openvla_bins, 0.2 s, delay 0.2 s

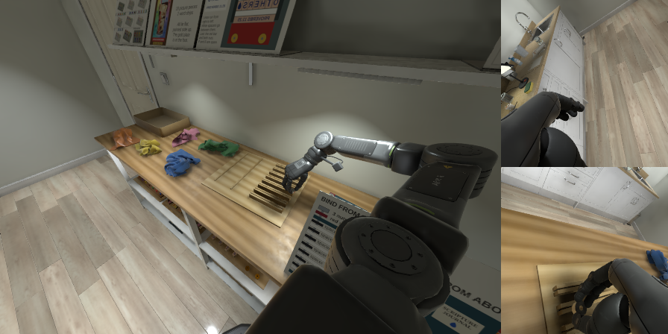R 177 92 690, 0 78 62, -97 15 -19, 12, tips 14 33 124, 23 60 125, 6 60 125, -10 43 56, -22 41 51. L -474 301 63, 0 78 62, 96 18 -22, 96, tips 15 12 123, 21 -106 124, 4 -106 125, -13 -107 122, -28 -104 102. Base. Head -43 39. Camera 619, 0 -78 -62

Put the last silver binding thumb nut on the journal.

136 131 123 129 106 109 0 128 128 128 128 128 128 128 128 128 128 128 128 128 128 128 128 128 128 128 128 128 255 128 128 128 128 128 128 128 128 128 128 128 128 128 128 128 128 128 128 128 128
